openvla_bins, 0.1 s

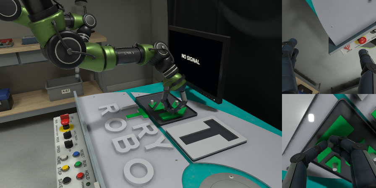R 133 61 850, 4 91 42, -92 -13 38, 4, tips 0 -11 145, 12 9 146, -12 11 147. L -277 -114 1049, 4 91 42, -32 41 -85, 126, tips 0 75 145, 12 -74 147, -12 -74 147. Camera 459, -5 -91 -42

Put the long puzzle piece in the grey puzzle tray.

128 129 128 128 128 128 1 128 128 128 128 128 128 128 128 128 128 128 128 128 128 128 255 128 128 128 128 128 128 128 128 128
